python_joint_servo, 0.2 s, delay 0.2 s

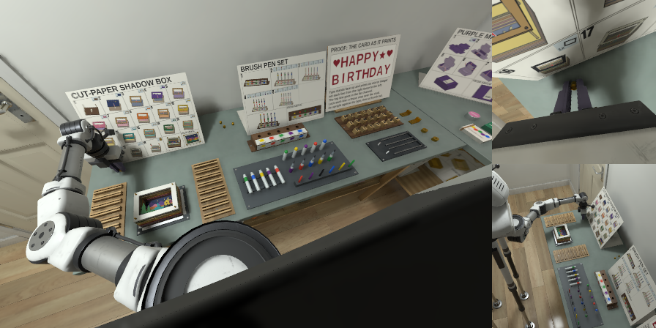R joints -62 75 83 60 -74 -87 13, 800 336 8, 2 -1 -100, -19 -98 1, 12. Torso joints 663. Base. Camera 238 -24 638, 54 -19 -82, -33 -94 0
arm.servo_j([-1.074, 1.310, 1.445, 1.047, -1.293, -1.526, 0.230])
arm.gripper.move(0.012)
torso.move(0.663)
base.move(0.000, 0.000, 0.000)

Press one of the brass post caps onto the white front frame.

arm.servo_j([-1.090, 1.329, 1.430, 1.085, -1.303, -1.559, 0.239])
arm.gripper.move(0.000)
